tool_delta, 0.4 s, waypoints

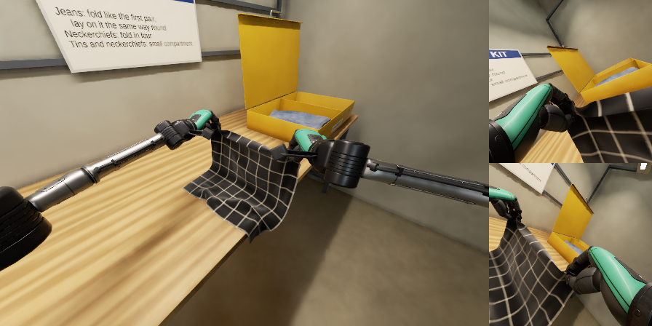R 133 268 424, -11 84 52, 9 -52 85, 0, tips 14 46 122, 21 55 126, 4 53 124, -13 48 121, -27 50 109. L -107 278 631, 34 72 61, -17 68 -71, 0, tips 15 -45 122, 22 -56 126, 4 -52 124, -13 -48 121, -28 -51 109. Base. Head 0 26. Camera 1294, 0 56 83, 100 0 0

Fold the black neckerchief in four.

R481501532506501501500t504515493i499486494m500496499l500500500 L504504537499498496500t503487494i498513495m501503499r500500500l500499500 B500500500 E500499
